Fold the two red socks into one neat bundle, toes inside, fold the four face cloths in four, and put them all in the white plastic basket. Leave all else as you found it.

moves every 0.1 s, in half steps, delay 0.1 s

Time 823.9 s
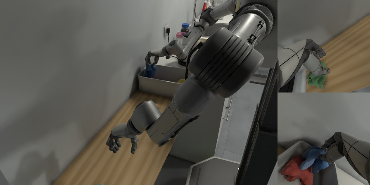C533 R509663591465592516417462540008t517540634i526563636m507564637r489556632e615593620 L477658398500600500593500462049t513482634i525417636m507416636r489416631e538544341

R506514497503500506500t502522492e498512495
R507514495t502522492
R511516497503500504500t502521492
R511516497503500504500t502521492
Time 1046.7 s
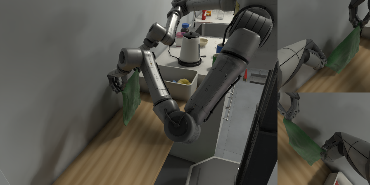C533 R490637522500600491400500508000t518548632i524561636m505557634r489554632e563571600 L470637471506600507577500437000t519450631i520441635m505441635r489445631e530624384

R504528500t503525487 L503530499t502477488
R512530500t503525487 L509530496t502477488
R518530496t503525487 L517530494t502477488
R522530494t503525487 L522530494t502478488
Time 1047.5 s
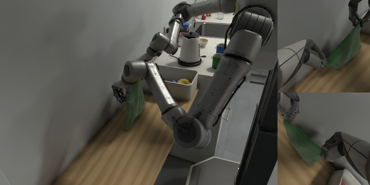C533 R496649519500600491400500508000t518548632i524561636m505557634r489554632e565581599 L475650469506600506577499437000t519450631i519441635m505441635r489445631e541629381

R540526485t503525487 L538526484t502477489
R542528486t503525487 L541528484t502477488
R538528489t503525487 L538528484t502477488m500509496
R538528489t503525487 L537528486t502477488
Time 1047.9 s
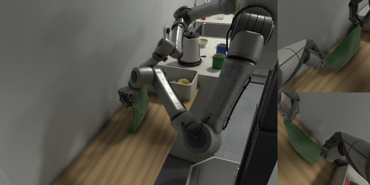C533 R504655516499600491400500508000t518548632i524561636m505557634r489554632e567588598 L483656466506600506577500437000t519450631i519441635m505441635r489446631e549632377

R536528488t503525487 L535528487t502477488
R534528489t503525487e509524496 L535528487t502477488
R534528489t503525487e507522495 L532526488t502477488
R531526490t503525487e509522496 L532526488t502477488
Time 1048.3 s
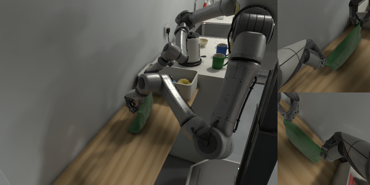C533 R510662514499600491400500508000t518548632i524561636m505557634r489554632e570593597 L490662463506600506577500437000t519450631i519440635m505441635r489446631e557634374

R531526490t503525487e510524494 L529526489t502477488
R527524492t503525487 L528524490t502477488
R526522494t503525487 L525522491t502477488
R524522493t503525487 L523520492t502477488
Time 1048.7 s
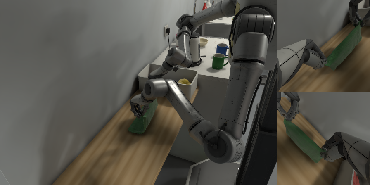C533 R516667511499600491400500508000t518548632i524561636m505557634r489554632e572598596 L495668461506600506577499437000t519450631i519440635m505441635r489446631e564635372

R523520492t503525487 L521520491t502477488
R519518494t503525487 L519518494t502477488
R516516495t503525487 L516516495t502477488
R513510498t503525487 L512508495t502477488
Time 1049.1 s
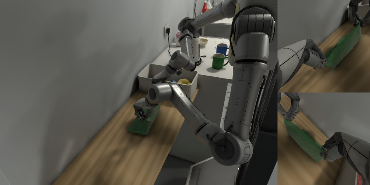C533 R520672510500600491400500508000t518548632i524561636m505557634r489554632e574603594 L499672459506600506577499437000t519450631i519440635m505441635r489446631e569636371

Rt503525487 L505502498t502477488
Rt503525487 Lt502477488
Rt503525487 Lt502477488
Rt503525487 Lt502477488
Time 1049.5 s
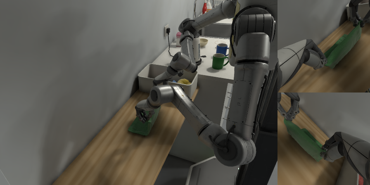C533 R521673509500600491400500508000t518548632i524561636m505557634r489554632e574603594 L500673459506600506577499437000t519450631i519440635m505441635r489446631e569636370

Rt503525487 Lt502477488
R498498504t503525487 L497500501t502477488
R490502506t503525487 L489502503t502477488
R484504509t503525487e493490501 L482504508t502477488
R478506511t503525487e493490501 L478506511t502477488
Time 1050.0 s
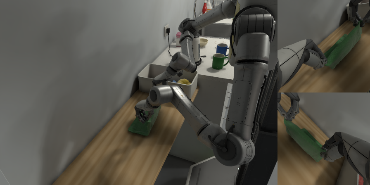C533 R519673510500600491400500508000t518548632i524561636m505557634r489554632e574602594 L498673459506600506577499437000t519450631i519440635m505441635r489446631e567636372

R476508514t503525487e495492502 L475510512501500503500t502477488
R477508513t503525487e496494500 L474512511t502477488
R474510513t503525487e495496497 L473512512t502477488
R472514514t503525487e495498497 L471514511t502477488
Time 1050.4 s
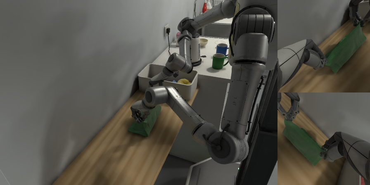C533 R514675512500600491400501508000t518548632i524561636m505557634r489554632e573601594 L493676462505600507577500437000t519450631i519440635m505441635r489446631e564637375

R471518516t503525487e496500495 L470520513t502477488
R472520514t503525487e496500495 L470520513t502477488
R474522513t503525487 L472522514t502477488
R474524513t503525487 L473524512t502477488
